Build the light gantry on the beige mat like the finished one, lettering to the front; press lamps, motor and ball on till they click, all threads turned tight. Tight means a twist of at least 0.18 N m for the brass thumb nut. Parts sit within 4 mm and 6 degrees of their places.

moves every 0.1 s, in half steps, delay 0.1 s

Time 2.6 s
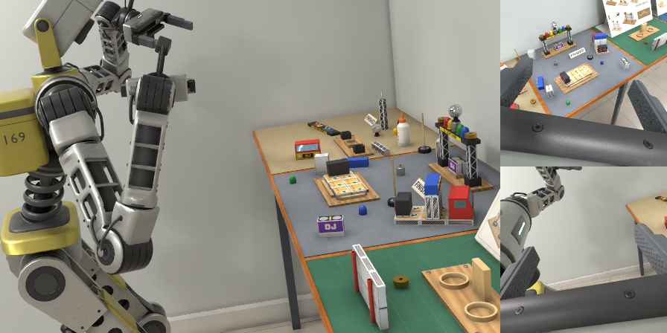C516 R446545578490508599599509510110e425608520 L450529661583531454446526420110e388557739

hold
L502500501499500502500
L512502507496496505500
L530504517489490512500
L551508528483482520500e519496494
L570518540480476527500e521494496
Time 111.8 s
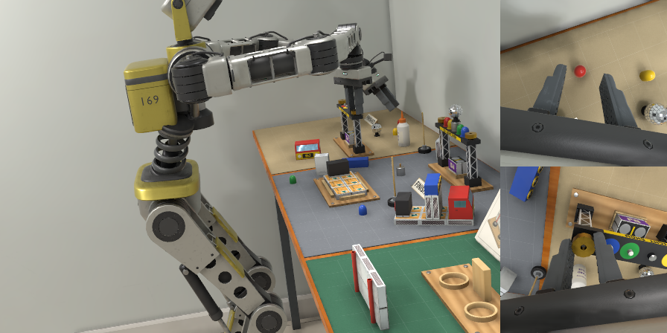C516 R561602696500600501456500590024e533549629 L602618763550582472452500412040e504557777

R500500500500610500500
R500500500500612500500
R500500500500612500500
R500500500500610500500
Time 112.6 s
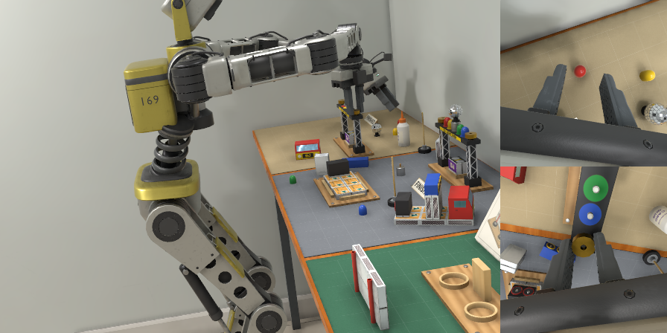C516 R561602696500600500593500538024e533548629 L602618763550582472452500412040e504557777

R500500500500610500500
R500500500500612500500
R500500500498612499500
R501500498497610500500
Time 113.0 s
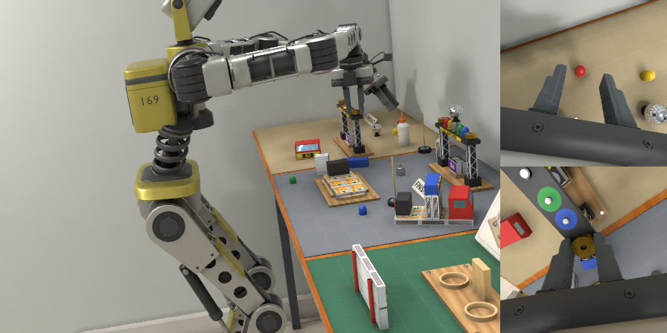C516 R561602696500600500590500457024e533548629 L602618763550582472452500412040e504557777

R501500498500610500500
R501500498500612500500
R500500500498612499500
R500500500498610499500
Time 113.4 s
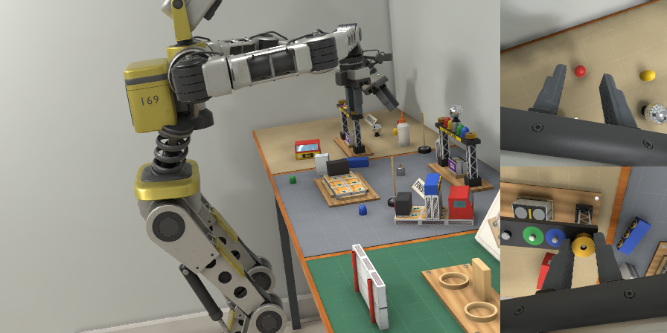C516 R561602696500600500540501408024e533548629 L602618763550582472452500412040e504557777

R501500498498610499500
R501500498500612500500
R501500498499612502500
R500500500499610502500
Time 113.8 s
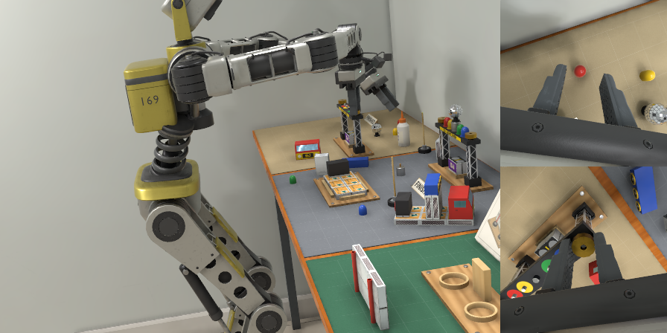C516 R561602696500600500459500409024e533547629 L602618763550582472452500412040e504557777

R500500500498602499500
R500500500498564499500
R500500500500524500500
hold
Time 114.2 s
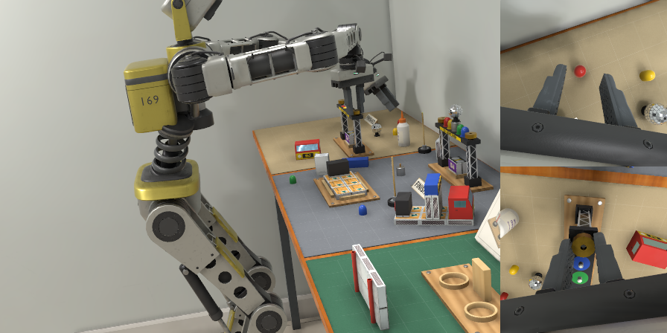C516 R561602696500600500406500465024e533547629 L602618763550582472452500412040e504557777

hold
R500500500500500500510
R500500500500500500508
hold
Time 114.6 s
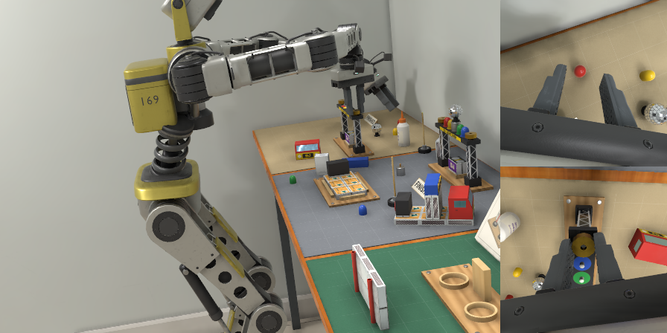C516 R561602696500600500406500467024e533547629 L602618763550582472452500412040e504557777

hold
hold
R500494500
R500490500500492500500
R500492500500454500500
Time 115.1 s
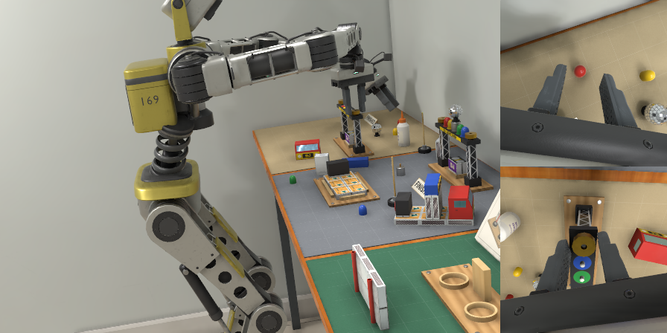C516 R561601696500600500406500466032e533546629 L602618763550582472452500412040e504557777

R498498499500412500500
R500500500500394500500
R500500500500390500500
R500500500500388500500
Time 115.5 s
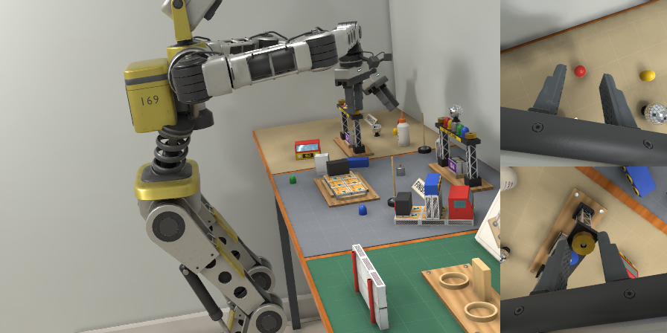C516 R561601696500600500444500417032e533546629 L602618763550582472452500412040e504557777

R500500500500388500500
R500500500500390500500
R500500500500390500500
R500500500500388500500
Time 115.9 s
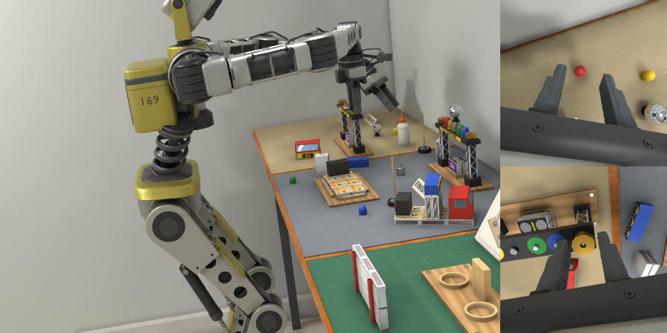C516 R561601696500600500524500403032e533547629 L602618763550582472452500412040e504557777

R500500500500388500500
R500500500500388500500
R500500500500390500500
R500500500500390500500
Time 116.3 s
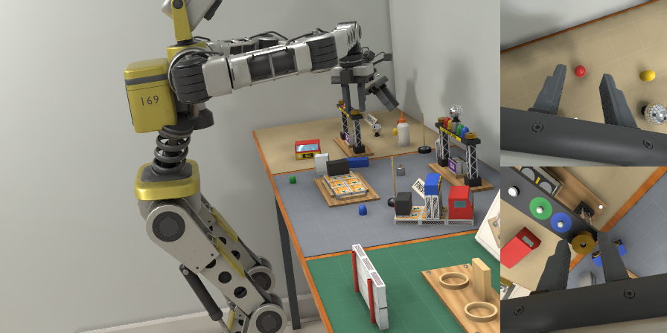C516 R561601696500600500583500444032e533547629 L602618763550582472452500412040e504557777

R500500500500388500500
R500500500500388500500
R500500500502390501500
R500500500502390501500
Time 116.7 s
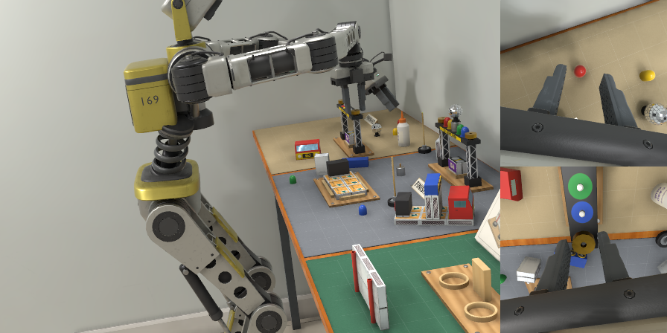C516 R561601696500600500597500523032e533547629 L602618763550582472452500412040e504557777

R500500500500388500500
R500500500500388500500
R500500500500390500500
R500500500500390500500
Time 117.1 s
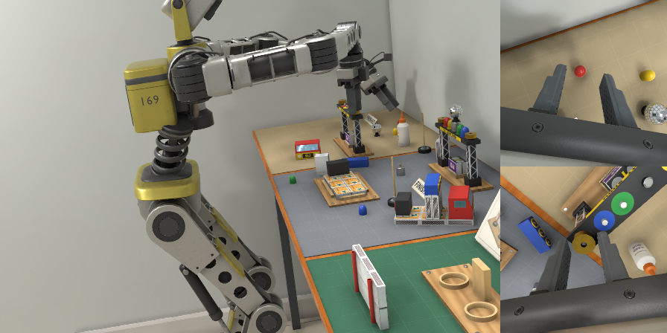C516 R561601696500600500539500592032e533548629 L602618763550582472452500412040e504557777

R500502500500394500500
R500506500500418500500
R500510500500450500500
R500508500500476500500
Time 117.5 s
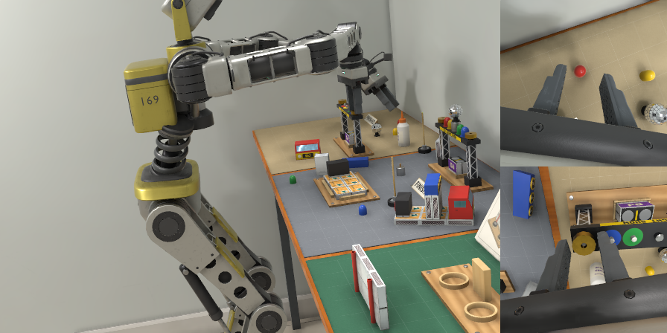C516 R561601696500600500473500596032e533548629 L602618763550582472452500412040e504557777

hold
hold
R500498500500500500483
hold
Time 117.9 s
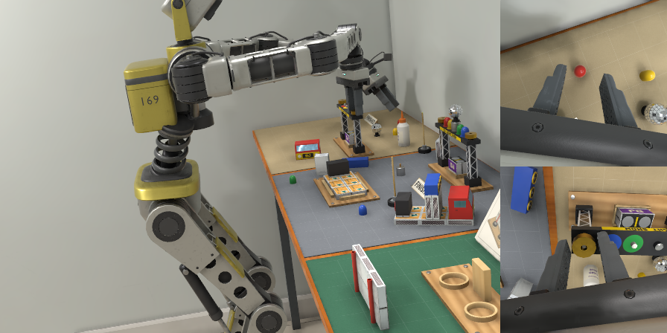C516 R561602696500600500467500594032e533549629 L602618763550582472452500412040e504557777

hold
R500500500
R500500500500508500500
R500500500500546500500
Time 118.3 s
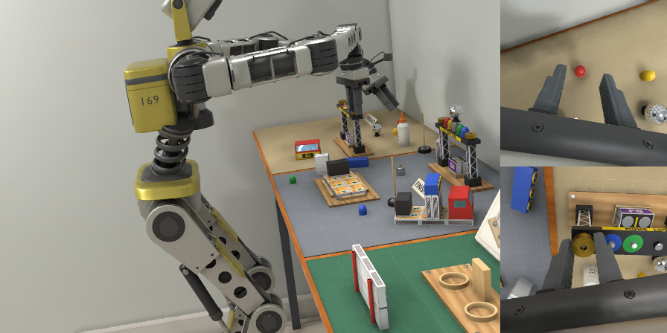C516 R561602696500600500467500594024e533549629 L602618763550582472452500412040e504557777

R500500500500586500500
R500500500500604500500
R500500500500608500500
R500500500500610500500
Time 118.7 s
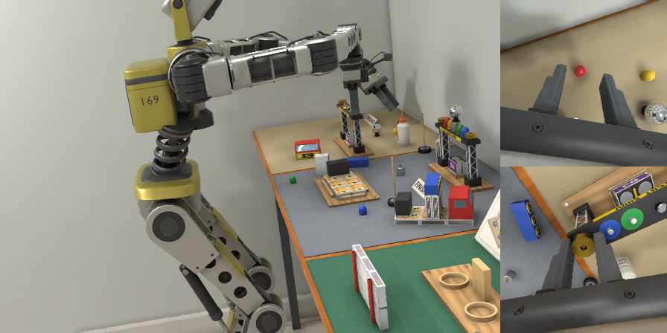C516 R561602696500600500519500598024e533549629 L602618763550582472452500412040e504557777

R500500500500610500500
R500500500498608499500
R500500500498608499500
R501500498500610500500
